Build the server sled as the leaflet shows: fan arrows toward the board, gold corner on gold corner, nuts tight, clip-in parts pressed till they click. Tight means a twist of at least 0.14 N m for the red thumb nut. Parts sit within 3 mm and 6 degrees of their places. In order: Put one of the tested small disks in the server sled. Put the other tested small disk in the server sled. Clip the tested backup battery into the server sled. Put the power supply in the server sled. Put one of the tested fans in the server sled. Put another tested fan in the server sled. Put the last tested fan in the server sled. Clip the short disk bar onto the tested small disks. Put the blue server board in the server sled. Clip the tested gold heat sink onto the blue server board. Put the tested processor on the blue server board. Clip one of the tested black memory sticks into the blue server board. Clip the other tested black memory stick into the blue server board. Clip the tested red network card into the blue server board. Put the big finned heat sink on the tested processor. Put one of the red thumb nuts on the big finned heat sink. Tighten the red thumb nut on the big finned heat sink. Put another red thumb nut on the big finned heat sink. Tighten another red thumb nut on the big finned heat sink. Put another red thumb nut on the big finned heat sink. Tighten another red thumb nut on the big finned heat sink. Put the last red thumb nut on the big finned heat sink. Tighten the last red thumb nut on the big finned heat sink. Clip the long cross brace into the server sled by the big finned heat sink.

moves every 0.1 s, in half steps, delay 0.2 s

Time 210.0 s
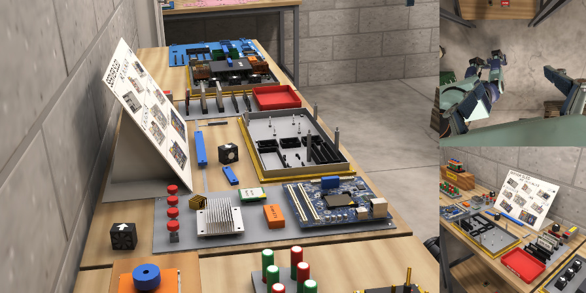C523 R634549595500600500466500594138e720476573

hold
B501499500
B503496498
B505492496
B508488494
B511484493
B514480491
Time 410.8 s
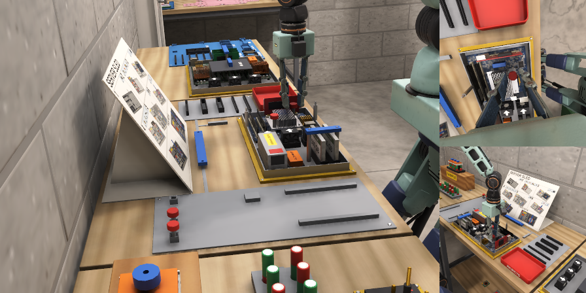C523 R542601576499600500595501532029e589466539

R500500500500384500500
R500500500500384500500
R500500500500384500500
R500500500498384501500
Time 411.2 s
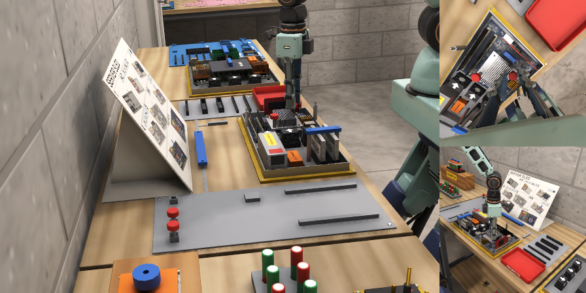C523 R542601576500600500536500593030e591466543

R500500500498384501500
R500500500500386500500
R500500500501384502500
R500500500501382502500
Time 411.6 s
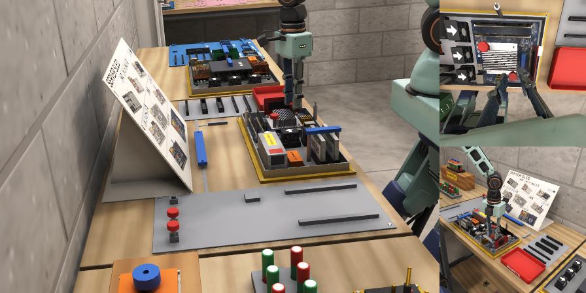C523 R542601576500600499452501588029e593465547

R502500499500384500500
R500500500500384500500
R500500500500392500500
R500500500500432500500
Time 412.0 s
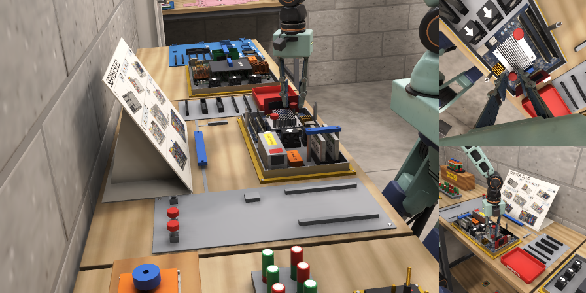C523 R542601576500600499402500519030e594465550

R500500500500476500500
hold
hold
R500500500500550500484
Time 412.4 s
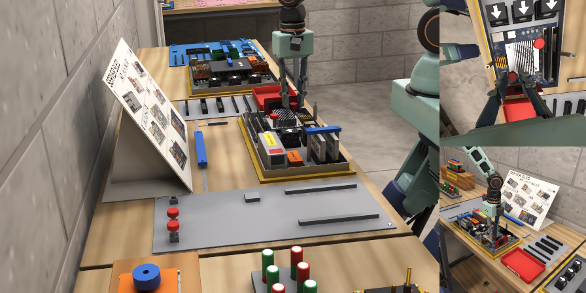C523 R542601576500600499403500477030e595465552

R500500500500598500500
R500500500500614500500
R500500500500614500500
R500500500500616500500
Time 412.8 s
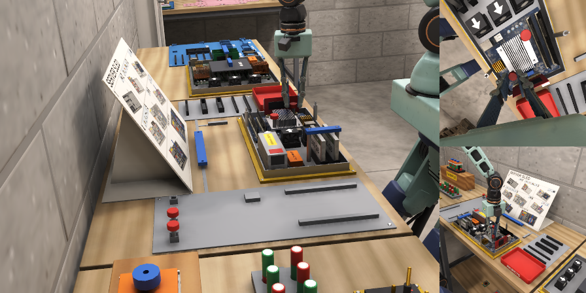C523 R542601576500600499403500524021e595465551

R500500500500618500500
R500500500499616498490
R500500500499616498500
R500500500499618498500
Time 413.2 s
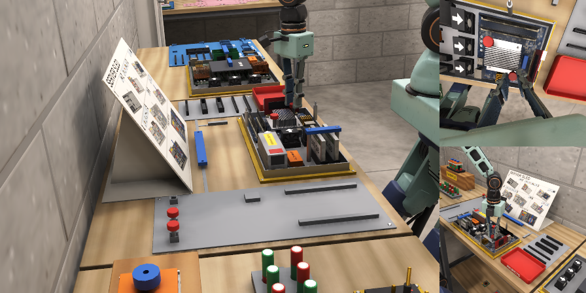C523 R542601576499600499456500590020e593465547

R500500500499616498500
R500500500499616498500
R500500500500616500500e488502477
R499500498500616500500
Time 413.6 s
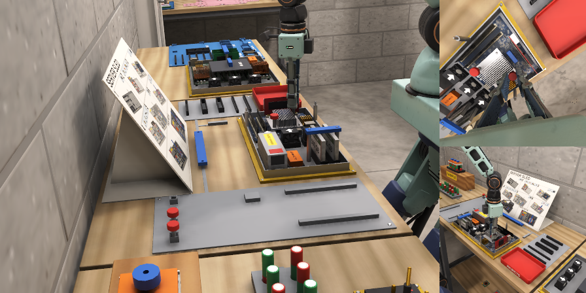C523 R542601576500600499541501591020e591466544

R499500498500616500500
R499500498500616500500
R499500498500616500500
R500500500499616498500
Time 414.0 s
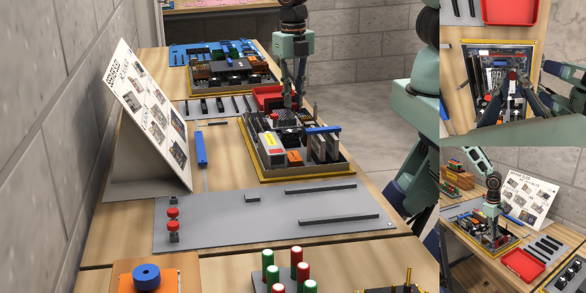C523 R542601576500600500593501537020e589466540

R500500500499616498500
R499500498499616498500
R499500498499616498500
R499500498499616498500
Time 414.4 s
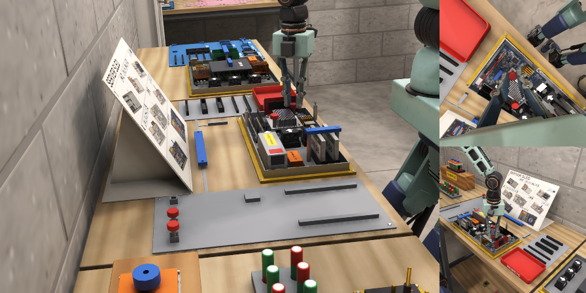C523 R542601577499600499588500453020e586467535

R497500499499616498500
R498500501499616498500
R498500501499614498500
R500500500499616498500
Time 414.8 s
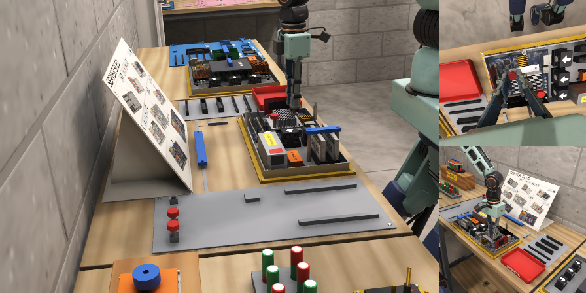C523 R542601577499600499509499400020e582469529

R500500500500608500500
R498500501500570500500
hold
hold
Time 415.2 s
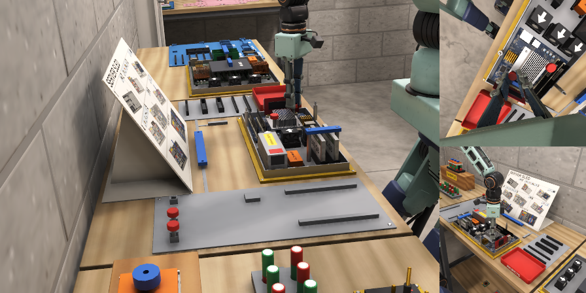C523 R542601577499600499435499424020e577473521

hold
R500500500500450500510
R500500500500402500509
R500500500500384500500
